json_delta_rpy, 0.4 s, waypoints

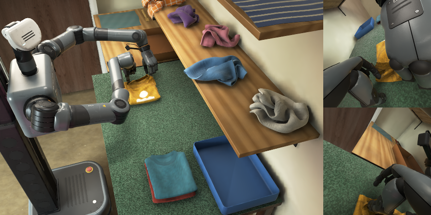R 493 272 36, 1 1 -100, 34 94 2, 22, tips 17 19 124, 26 73 125, 6 44 75, -13 40 67. L 613 267 36, 0 -2 -100, -30 95 -2, 22, tips 17 -20 124, 26 -73 125, 6 -44 75, -13 -40 67. Base. Camera 275 -1099 1070, 21 70 -68, 95 -30 -2

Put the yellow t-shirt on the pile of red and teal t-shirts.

{"right": {"position": {"x": -1.0, "y": 13.6, "z": 16.1}, "rotation": {"roll": 0.1, "pitch": 0.0, "yaw": 0.0}, "grip": 0.22, "thumb": {"thumb_x": 0.0, "thumb_y": 0.2, "thumb_z": 0.0}, "index": {"index_x": 0.1, "index_y": -0.2, "index_z": 0.0}, "middle": {"middle_x": 0.0, "middle_y": -0.3, "middle_z": 0.2}, "ring": {"ring_x": -0.2, "ring_y": 0.0, "ring_z": 0.1}}, "left": {"position": {"x": -1.5, "y": 17.4, "z": 14.7}, "rotation": {"roll": 0.1, "pitch": 0.0, "yaw": 0.0}, "thumb": {"thumb_x": 0.1, "thumb_y": -0.1, "thumb_z": 0.0}, "index": {"index_x": 0.2, "index_y": 0.1, "index_z": 0.0}, "middle": {"middle_x": 0.0, "middle_y": 0.5, "middle_z": -0.3}, "ring": {"ring_x": -0.1, "ring_y": 0.0, "ring_z": 0.1}}}
